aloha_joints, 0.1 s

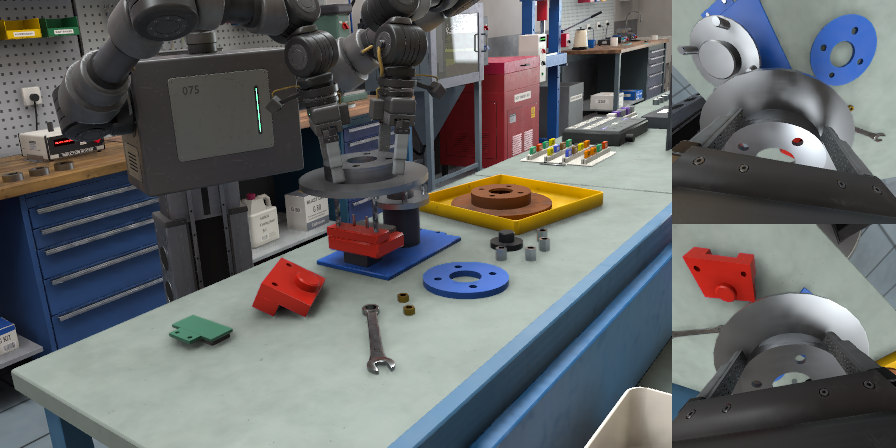R joints 120 -9 -94 98 -71 24 133, 409 101 208, 4 11 -99, -93 37 1, 110. L joints 126 34 -110 120 -69 30 66, 447 202 210, -5 -12 -99, 94 -35 -1, 110. Torso joints 711. Base. Camera 1463 -475 459, -84 46 -29, 49 87 -7
[2.201, 0.599, -1.915, 2.088, -1.210, 0.517, 1.153, 1.00, 2.091, -0.154, -1.641, 1.715, -1.239, 0.411, 2.329, 1.00, 0.711, 0.000, 0.000, 0.000]

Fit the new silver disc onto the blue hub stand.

[2.201, 0.608, -1.890, 2.095, -1.179, 0.543, 1.164, 1.00, 2.096, -0.141, -1.619, 1.727, -1.215, 0.372, 2.347, 1.00, 0.712, 0.000, 0.000, 0.027]
